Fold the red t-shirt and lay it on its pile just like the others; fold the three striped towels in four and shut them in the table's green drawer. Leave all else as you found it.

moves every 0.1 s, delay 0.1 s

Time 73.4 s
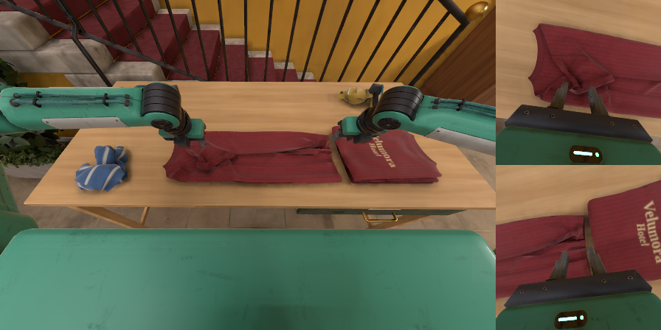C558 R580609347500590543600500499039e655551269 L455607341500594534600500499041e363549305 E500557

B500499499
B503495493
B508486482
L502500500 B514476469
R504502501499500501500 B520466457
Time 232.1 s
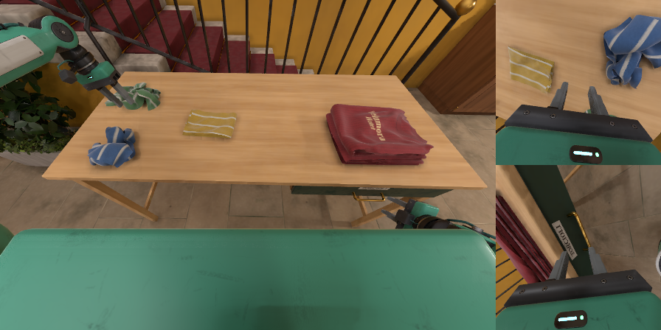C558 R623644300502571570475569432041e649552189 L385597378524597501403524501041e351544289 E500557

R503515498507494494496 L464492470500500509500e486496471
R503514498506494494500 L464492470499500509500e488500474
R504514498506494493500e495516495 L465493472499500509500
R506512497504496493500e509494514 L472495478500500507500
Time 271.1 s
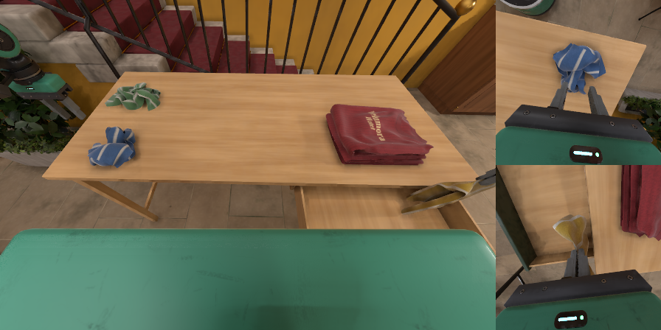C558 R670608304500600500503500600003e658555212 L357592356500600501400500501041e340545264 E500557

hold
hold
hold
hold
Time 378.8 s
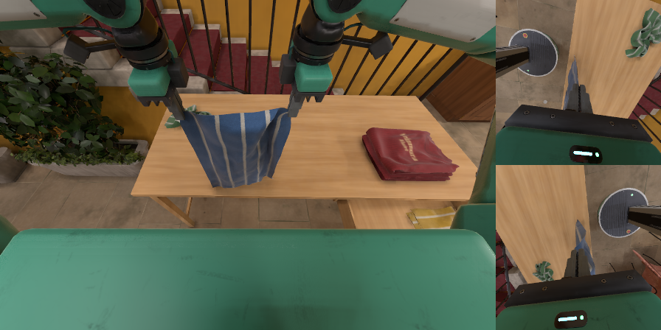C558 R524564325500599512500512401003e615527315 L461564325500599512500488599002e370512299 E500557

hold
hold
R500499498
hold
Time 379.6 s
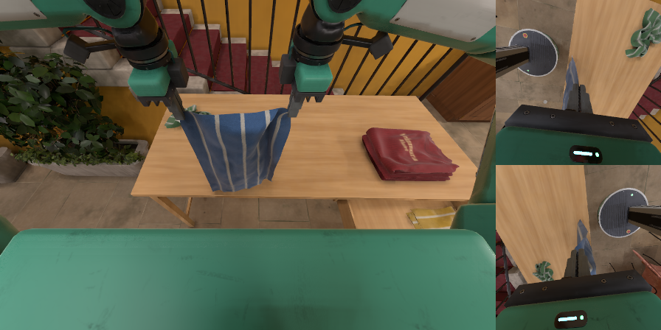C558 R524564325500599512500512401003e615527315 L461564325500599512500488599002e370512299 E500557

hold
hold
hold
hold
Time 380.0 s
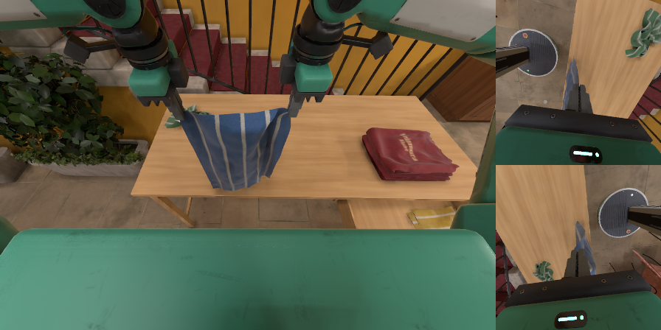C558 R524564325500599512500512401003e615527315 L461564325500599512500488599002e370512299 E500557

hold
hold
hold
hold
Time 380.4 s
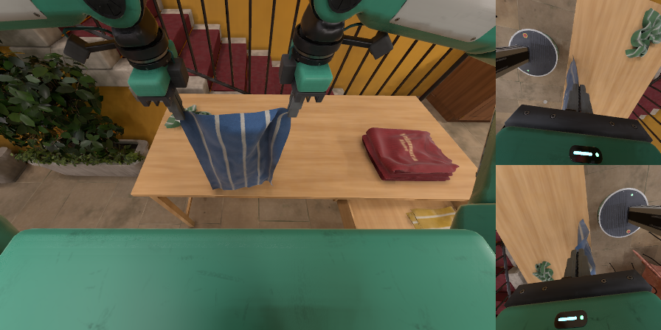C558 R524564325500599512500512401003e615527315 L461564325500599512500488599002e370512299 E500557

hold
hold
hold
hold
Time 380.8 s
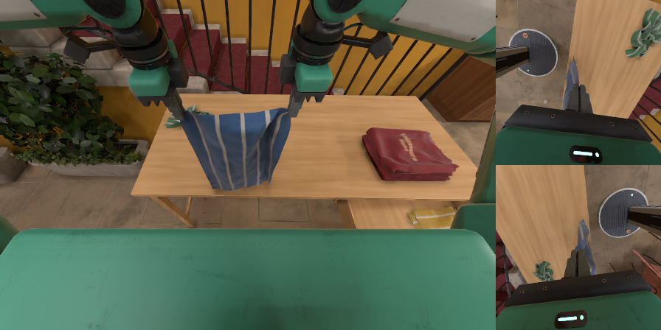C558 R524564325500599512500512401003e615527315 L461564325500599512500488599002e370512299 E500557

hold
hold
hold
hold
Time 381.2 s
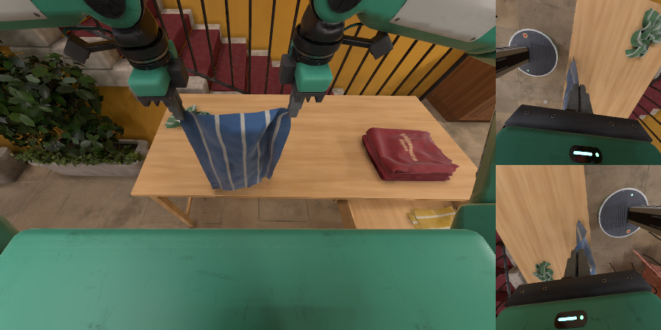C558 R524564325500599512500512401003e615527315 L461564325500599512500488599002e370512299 E500557

hold
hold
hold
hold
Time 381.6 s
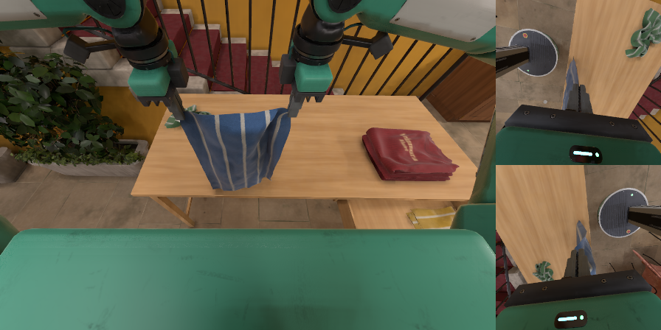C558 R524564325500599512500512401003e615527315 L461564325500599512500488599002e370512299 E500557

hold
hold
hold
hold
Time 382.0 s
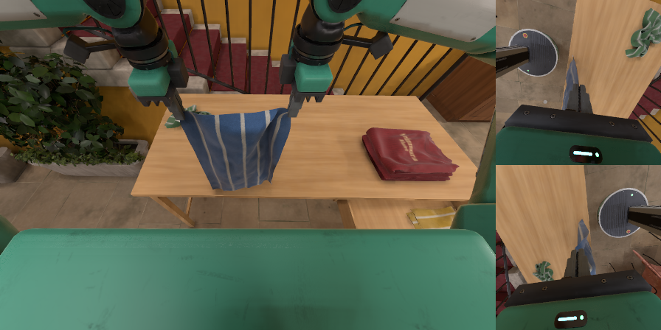C558 R524564325500599512500512401003e615527315 L461564325500599512500488599002e370512299 E500557

hold
hold
hold
hold
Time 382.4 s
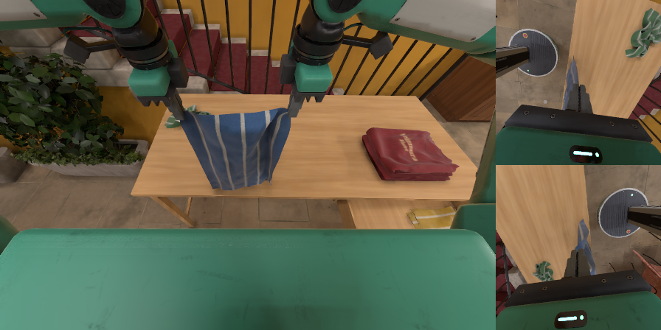C558 R524564325500599512500512401003e615527315 L461564325500599512500488599002e370512299 E500557

hold
hold
hold
hold
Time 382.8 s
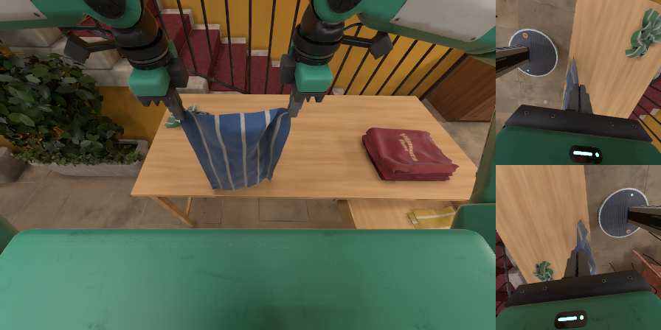C558 R524564325500599512500512401003e615527315 L461564325500599512500488599002e370512299 E500557

hold
hold
hold
R501499497 L501499497
R503499489498500500500 L502500489498500500500
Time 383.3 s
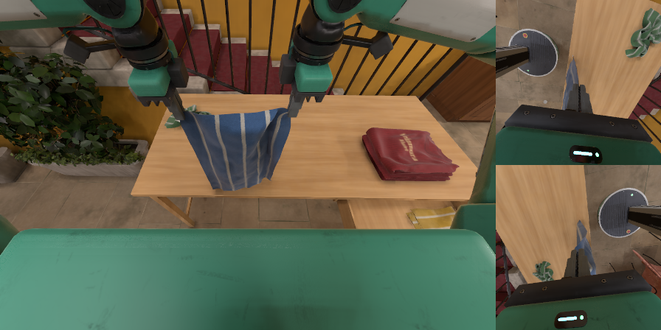C558 R524564325500599512500512401003e615527315 L461564325500599512500488599002e370512299 E500557

R506500480497500500500 L504500481497500500500
R507501476496500500500 L505500476496500501500
R507500475496500500500 L506500475496500501500
R507500476496500500500 L506501476496500500500e503496501
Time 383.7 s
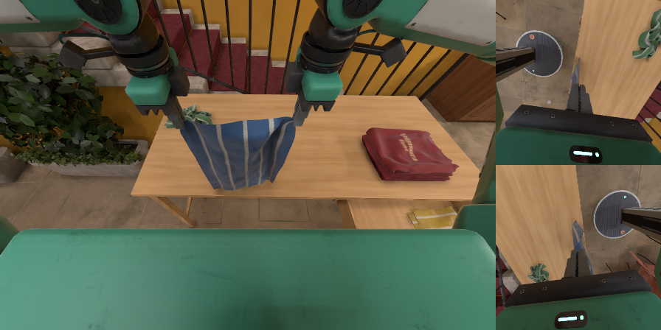C558 R527564316500600507500507400003e618527314 L462565316500600507500493600002e371511300 E500557

R506501477495500500500 L505501476495500500500e503496501
R506501476495500500500 L505501476495500500500e503496501
R506503478496500500500 L505503478496500500500
R505515486 L504515487
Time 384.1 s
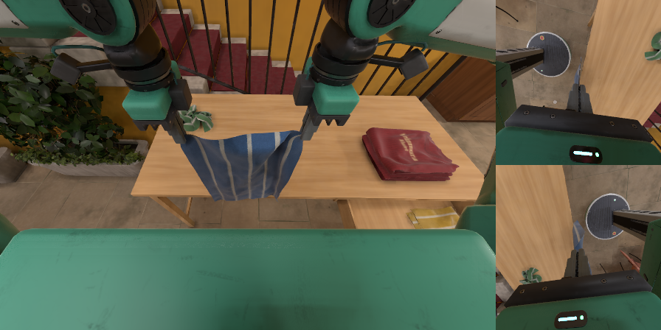C558 R529565307500600502500502400003e620527312 L464565308500600501500499600002e372509300 E500557

R505528496 L504529496
R505535502e507521500 L503535501
R504536502e506520500 L503535502
R504535500e506519499 L504534501500501499500
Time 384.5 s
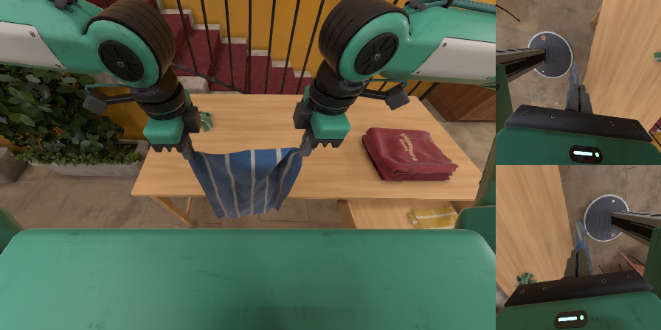C558 R531579306500600500500500400003e623536312 L466580306499600500500500600002e374515305 E500557

R504534501 L504534501
R504529513 L503529513501500500500e506515512
R504525526501500500500 L503524526502500500500e504512510
R504523532502500499500 L503522532
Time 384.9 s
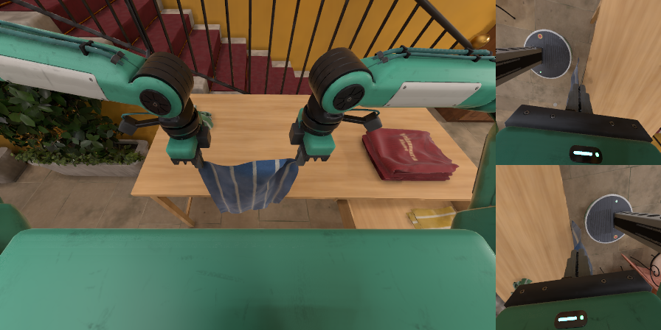C558 R533593313500600500500500400003e626544312 L468594313500600501500499600002e377521311 E500557

R503522532503500499500 L503521532502500500500
R502522532 L502521531503500500500
R503522531502500500500 L503521530
R503521531503500500500 L503521531502500499500
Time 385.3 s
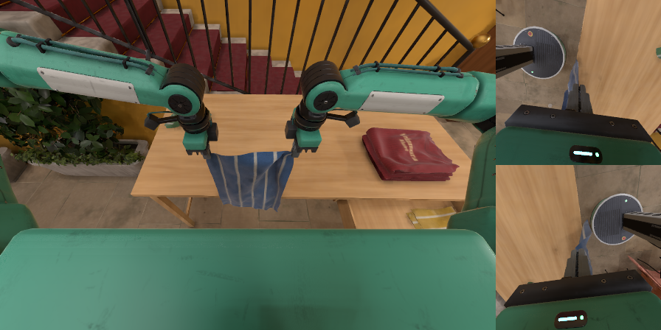C558 R534603327500600503500503400003e626550312 L469603327500600503500497600002e379528315 E500557

R503521532 L503521532502500499500e506511508
R502520533503499500500 L501519532503500500500
R501518532 L501517532503500500500
R500517532503500500500e493506505 L500517532503500500500e504508506
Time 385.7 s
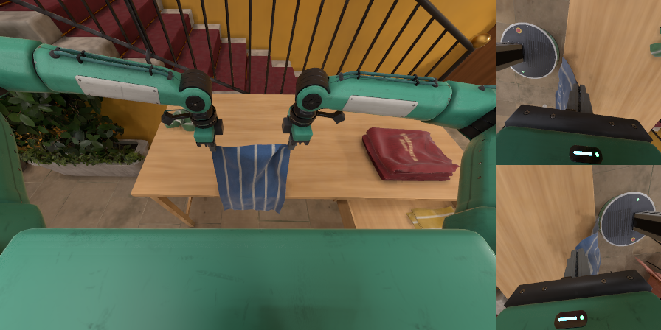C558 R535612341501600506501506400003e624555313 L470612342500600506500494600002e382533318 E500557

R500517533503500500500 L500517533503500500500e508511508
R500516533503500500500 L500517533503500500500e509514509
R500517533503500501500 L500517533503500500500e508513508
R500517533504500501500 L500517533503500499500e510513508
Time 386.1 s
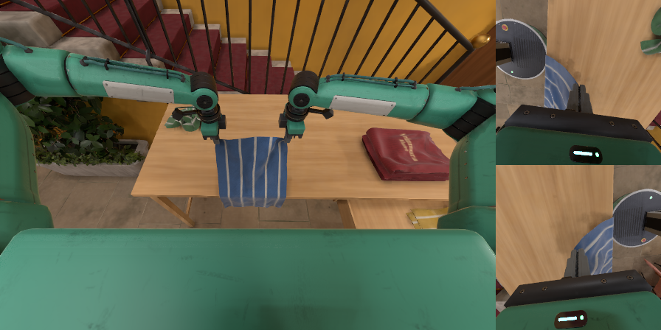C558 R535619354501600509500509400003e622557315 L470620355500600509500491600002e385537321 E500557

R500517532503500500500 L500517532503500500500
R500516532503500500500 L500517532503500500500
R500516533503500500500 L500516533503500500500
R500515534504500500500 L501514534503500500500
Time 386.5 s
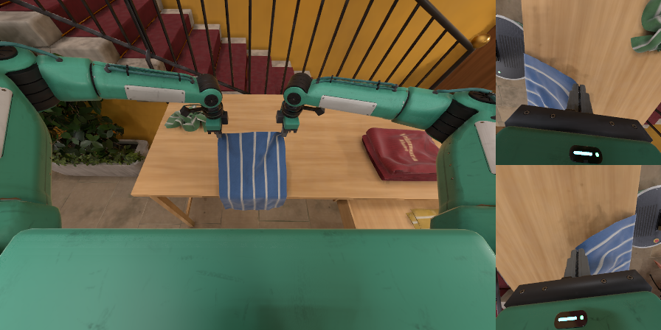C558 R535627369500599512500512401003e617561318 L469628370500599513500487599002e389542324 E500557

R499512535504500500500 L501512535504500499500e515509508
R500511536504500500500 L500511536504500499500
R500511535504500500500e481506510 L500511536504500500500
R500511535505500500500e482504509 L500512535504500500500
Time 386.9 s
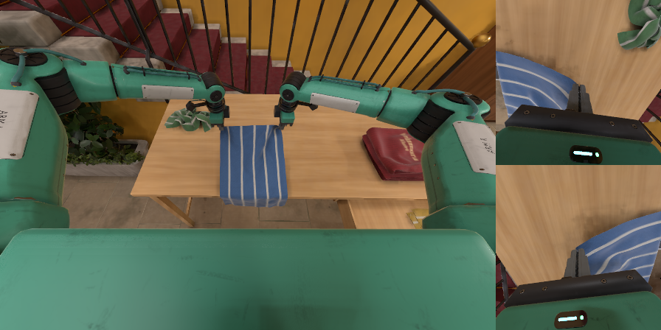C558 R535633385500599517500517401003e611565321 L470633386500599517500483599002e395546327 E500557

R500511536505500500500 L500511536505500500500
R499511536505500500500 L500511536505500500500
R499509535504500500500 L500510535505500500500
R500507532504500500500 L500508531504500500500
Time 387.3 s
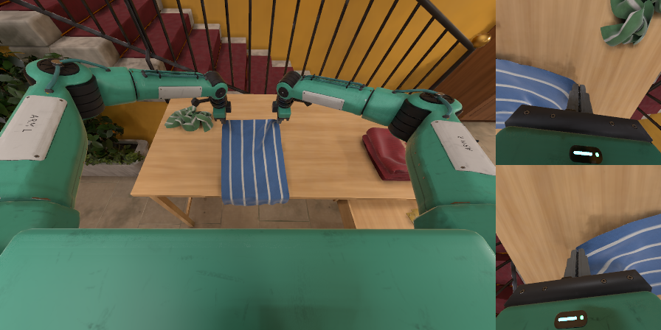C558 R535639401500597522500522403003e603567325 L470639402500597522500478597002e403552330 E500557

R500504528505500500500 L500504529504500500500e521510506
R499502527505500500500 L501503527504500500500
R500502527504500500500 L501502527505500500500
R500502527504500500500 L500503527504500500500
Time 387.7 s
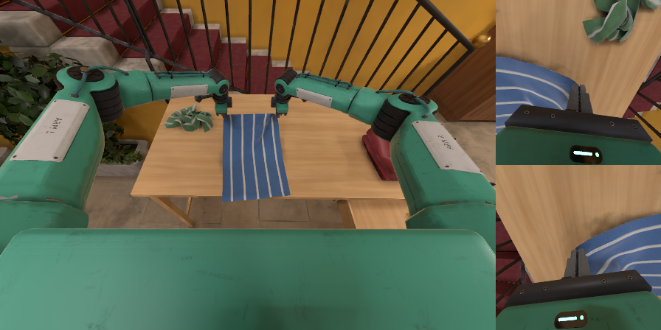C558 R535641416500596528500528404003e592571328 L470642416500596528500472596002e413558333 E500557

R500502526504500500500 L500503527504500500500
R499503526504500500500 L500503527504500500500
R500502525504500500500e471503505 L500503525504500500500
R500500515503500500500 L500501515
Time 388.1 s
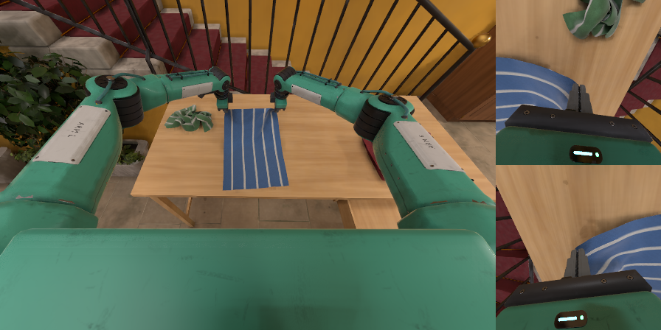C558 R535643427500595532500532405003e585573330 L470644427500595532500468595002e420563334 E500557

R500498504502500500500 L500499503502500500500
R499498498
hold
hold
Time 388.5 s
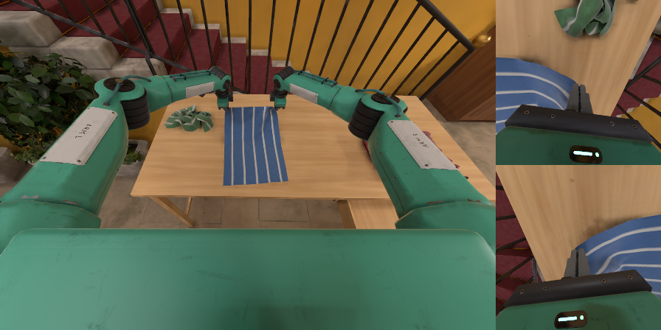C558 R535643430500594534500534406003e581572331 L470644430500594534500466594002e423564334 E500557

hold
L499500498
R499499499
L499499498
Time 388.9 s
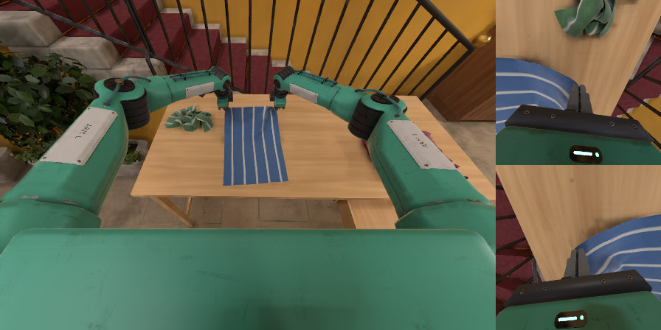C558 R535644430500594534500534406003e581572331 L469644430500594534500466594002e423564334 E500557

hold
hold
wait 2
R500498498
R501496494501500500500 L500496494
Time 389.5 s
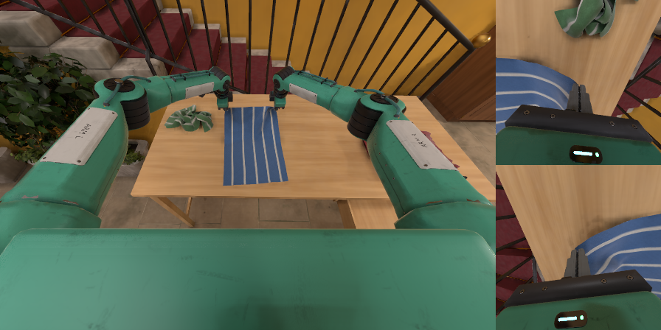C558 R535644430500594534500534406003e581573331 L469644430500594534500466594002e423565334 E500557

R502490485 L500490484501500500500e487489499
R503484478501499500500 L501484475502499500500e479480498
R504482475502499500500 L501481472
R504483474502499500500 L502482472501499500500
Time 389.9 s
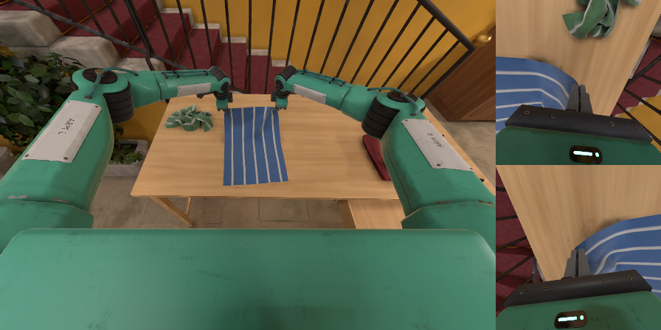C558 R536639423500593536501536407003e589570329 L470640423500593536499464593002e416559333 E500557

R503484475501499500500 L501484473501499500500
R503486475501499500500 L501486472502499500500
R503491473502499500500 L500491469503499500500
R503495470503499500500e523496490 L500495466503499500500e483489495
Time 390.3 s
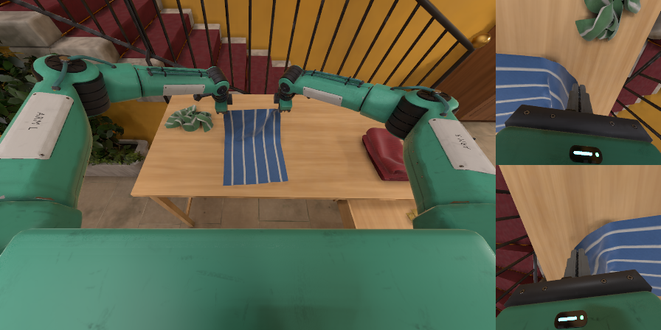C558 R538633411500592539502539408003e604566324 L471634409499592539498461592002e404550331 E500557

R503496468503499501500e522496489 L500495465503499500500e487488494
R503496468504499500500 L500496465503499500500
R503497468504499500500 L499496465504499501500
R502499469503499500500 L499499465504499501500
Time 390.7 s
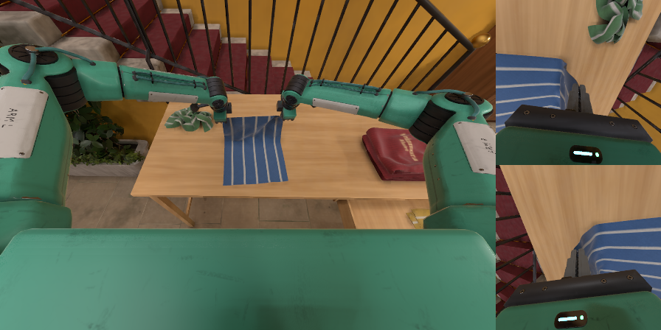C558 R538631399499590544503544410003e612565321 L471632396499590543496456590002e399546329 E500557

R503505469504499500500 L500505465504499500500
R503510469505499500500 L499510466505499500500
R504512469505499500500 L499512466505499501500
R504513468505499500500 L499512466505499501500e497507499
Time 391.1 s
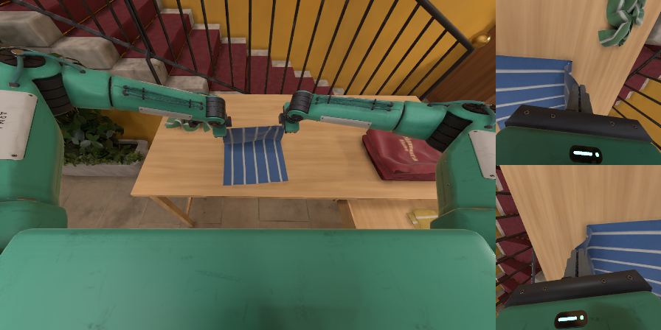C558 R540635384497586551504551414003e622568313 L471636380498586551495449586002e393547326 E500557

R504513468505499500500e512508488 L499512466505499501500e499508499
R504514470505500499500 L499513468505499501500e498513500
R504516473506500499500 L500516471506499500500e500517501
R503520474506500500500 L499520473506500501500
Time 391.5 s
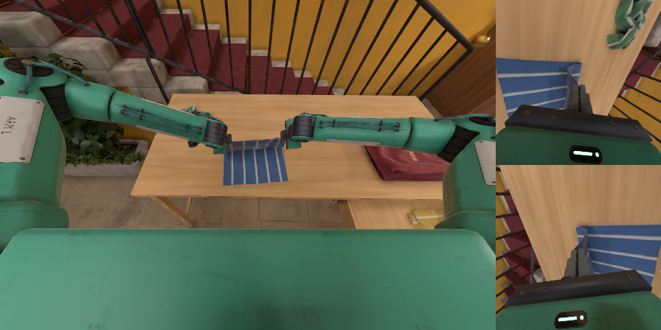C558 R540640373496582557505557418003e626570309 L471640368497582557495443582002e392550326 E500557

R503521475505500500500 L499520475505500501500
R504521475505500499500 L500520475505500501500
R504521475505501499500 L499520474505500501500
R503521476505501499500 L499520476505499501500
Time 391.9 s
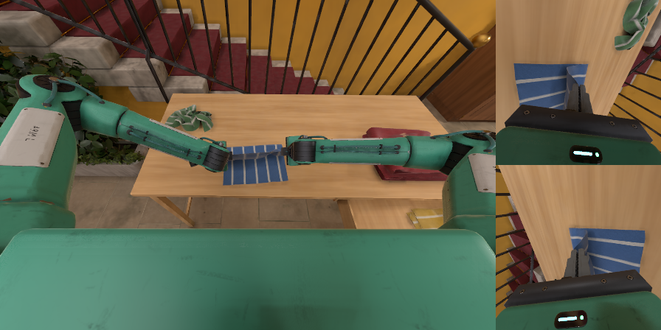C558 R541649361495577564505564423003e630579303 L472650355497577564495436577002e394561327 E500557

R503520480505500499500 L499520481504499501500e509519502
R503520484504500500500 L498520484504500501500
R503520486503500500500 L499519485504500501500
R503520486503500499500e498513496 L499520485503500501500e500530493
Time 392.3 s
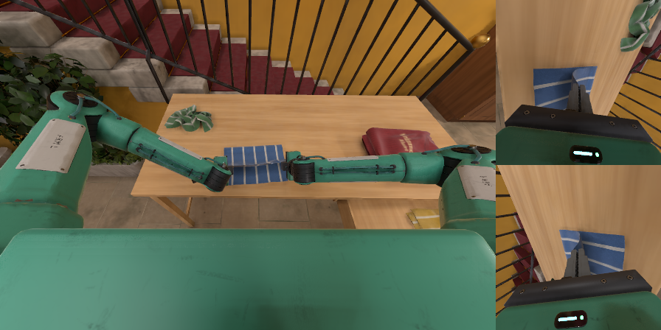C558 R541658353495573568504568427003e630587299 L473659348497573568495432573002e397570327 E500557

R503519486503501499500 L498519486503499501500e497533491
R502517487503501499500 L497517487503499501500e499526493
R502510493 Le501512497
L498503498
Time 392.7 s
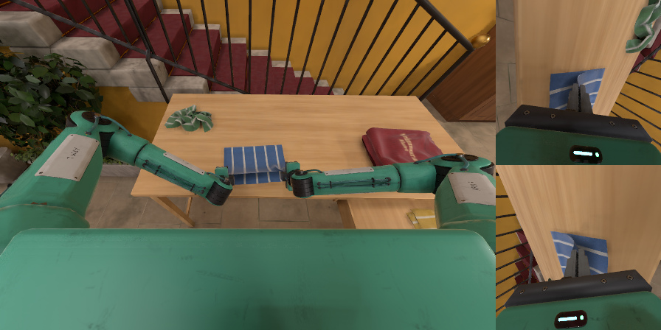C558 R542664348495571570504571429003e630590298 L473665343496571571495429571002e397580325 E500557

hold
hold
R502500500 L498500499
R502502499 L498502498
R502506496 L498506494
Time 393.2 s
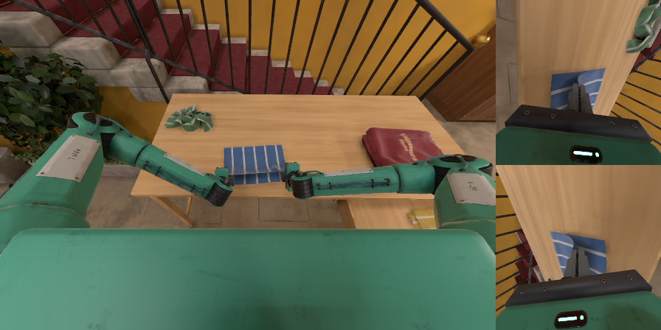C558 R541665348495571571504571430003e630591297 L473665343496571571495429570002e397581324 E500557

R501510493 L497510491
R501512492 L497512490
R501512493 L497511491
R501510494 L498510493
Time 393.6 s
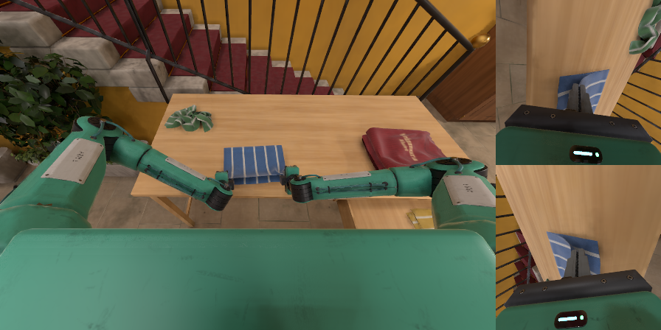C558 R541669345495571571504571430003e629594296 L472670340496571571495429570002e398585323 E500557

R502509495 L498509495e497512494
R502508496 L498508495e494514492
R501507496 L498506496e495512493
L498504498
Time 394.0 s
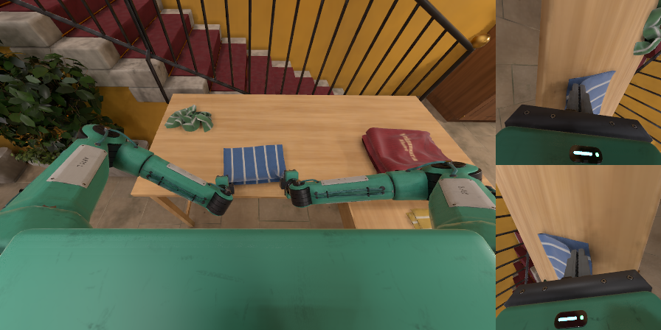C558 R541672344495571571504571429003e629596296 L472673338496571571495429571002e397589321 E500557

L498501499
hold
hold
hold
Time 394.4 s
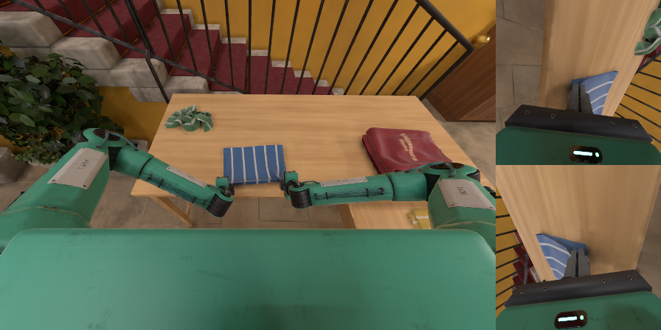C558 R541673343495571571504571430003e628597295 L473673337496571571495429570002e396591320 E500557

R502499501500500499510 L497499501500500500510
R502498503500500499515 L497498502500500500516
R501498503 L498498503
R500500501500500500509 L500497503500500501508
R500499502 L500496503
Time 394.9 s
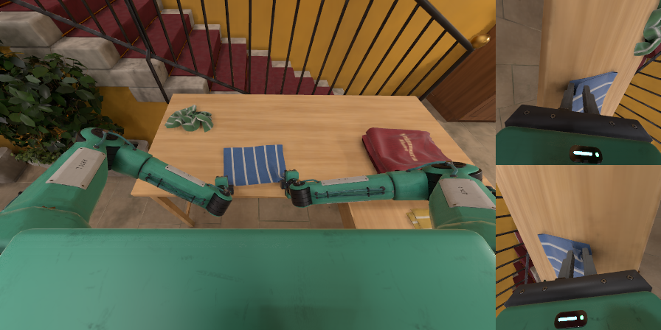C558 R542672344495571571504571430017e629596296 L472673338496571571495429571018e395590320 E500557

R500500501 L500496501
R501494496 L500492495
R501489490 L500488490500500500503
R500486487 L501486487
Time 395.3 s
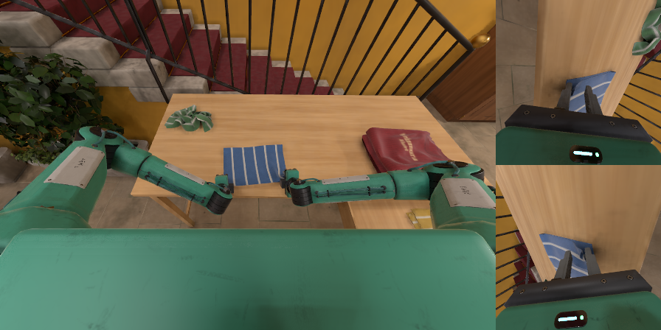C558 R542669343495570571504571430026e630595295 L472670337496571571496429571029e395589320 E500557

R500485486500500499504e503494500 L501485486
R500485487e503494501 L500485486
R501486489499499499500e504494499 L500486487500499499503
R503486498496495497500e506486501 L503487493497496497500
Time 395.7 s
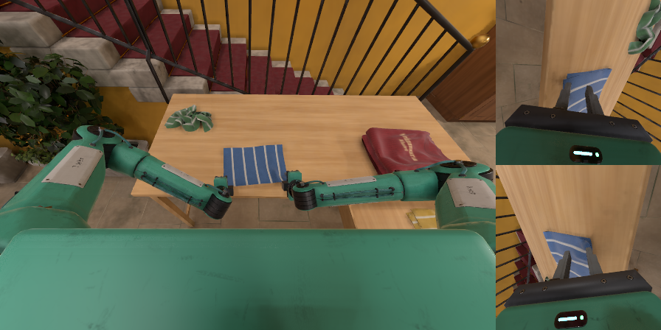C558 R542664339496570571505571430030e631593295 L472665332496571571496429571029e395588321 E500557

R506486507494491494500e506476506 L506487500494492494500
R507486512492489492500 L507488503493490493500
R507486513492489492504 L507488503493490493500
R507485512492489493500 L507488502494491493500e499496501
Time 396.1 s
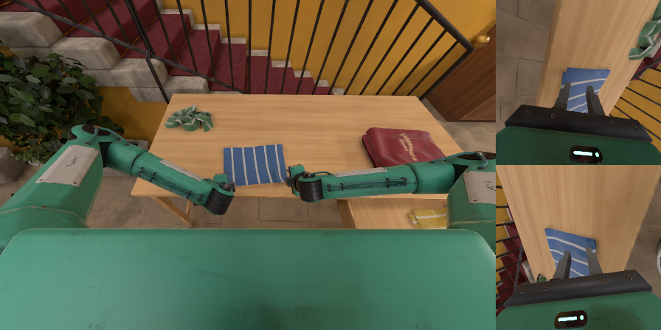C558 R544658340494577564519564425030e634584296 L475659332494576565483435575032e394587321 E500557

R507485511492489492500 L507487502494491492504e499496500
R507485511492489492500 L508487502493490492500e498497500
R507485512492489493503 L507488502493490493500
R508485512492489492500 L507487503493490493500
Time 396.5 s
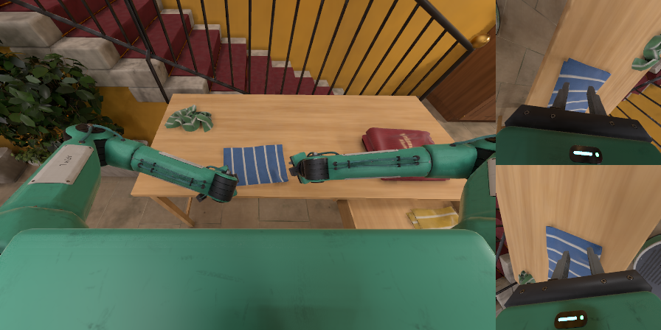C558 R548652346494584553539551423034e636572299 L478654333494583555465446577036e393586321 E500557

R508485511492489492500 L507487503493490492503
R507485511491489492500 L507487502494490492500
R507484512491489492503 L508487502494491493500
R507484511492488492500 L508488502493491493500
